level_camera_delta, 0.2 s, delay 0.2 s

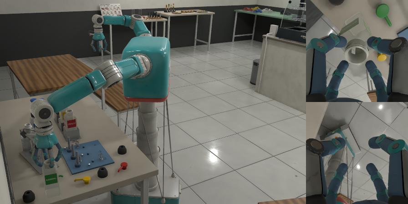R -378 528 2191, 1 100 0, 96 -1 28, 49, tips 0 -31 123, 31 0 123, 0 31 123, -31 0 123. L -384 674 986, 1 100 -1, -58 1 82, 45, tips 0 29 123, 29 0 123, 0 -29 123, -29 0 123. Base. Camera 825, 1 39 92, 100 -2 0

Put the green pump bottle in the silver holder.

R500500500500500500499t500500500i500500500m500499500r501500500 L501508499500500500487t500495501i492500500m500508500r508500500 B500500500
